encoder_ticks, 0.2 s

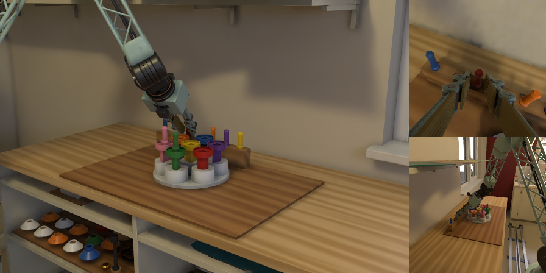R joints 48 30 123 87 40 -140, 678 -392 984, 69 19 -69, 27 -96 0, 32. Torso joints 43. Base. Camera -573 -1493 1423, 75 61 -27, 63 -78 0
2594,2384,3446,3036,2506,453,32,43,0,0,2048

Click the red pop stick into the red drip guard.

2593,2384,3446,3035,2507,454,0,43,0,0,2048
